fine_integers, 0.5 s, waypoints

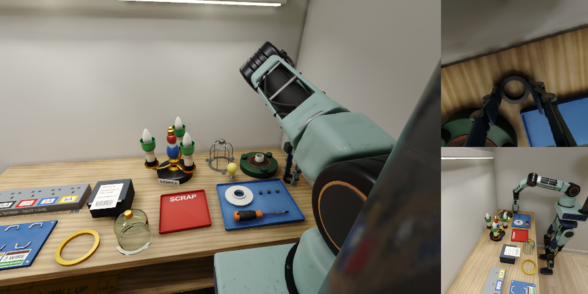R 564 -223 23, 0 0 -100, -100 -2 0, 53. Base. Camera -87 187 580, 85 -13 -51, -14 -99 2
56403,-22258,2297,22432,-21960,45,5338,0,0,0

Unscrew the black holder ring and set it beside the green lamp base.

56416,-22260,2252,22455,-21941,58,6888,-5,0,2
